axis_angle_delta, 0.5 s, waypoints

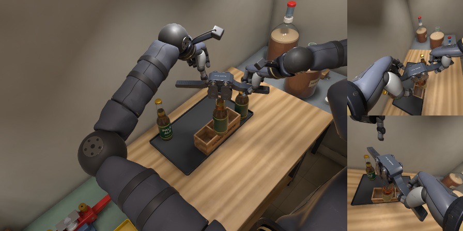R 523 -178 326, 11 34 -93, 98 -22 3, 0, tips 26 32 123, 18 47 120, 6 45 58, -10 43 55, -22 42 51. L 574 -56 441, -17 -22 -96, -78 62 0, 43, tips 15 -7 125, 15 -86 126, 6 -44 74, -10 -40 66, -21 -39 59. Camera 50 289 944, 63 -25 -74, -49 -86 -13

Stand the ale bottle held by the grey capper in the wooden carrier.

right position: 0.0 0.1 0.0; rotation: 0.81 -0.35 0.47 0.4; thumb: -0.7 3.1 -1.3; index: 0.3 -1.5 -0.8; middle: 0.0 0.0 0.5; ring: 0.0 0.0 0.0; little: 0.0 0.0 0.0
left position: 0.0 -5.5 -1.8; rotation: 0.11 -0.11 -0.99 5.4; thumb: 0.0 0.0 0.0; index: 0.0 0.0 0.0; middle: 0.0 0.0 0.0; ring: 0.0 -0.1 -0.1; little: 0.0 0.0 0.0
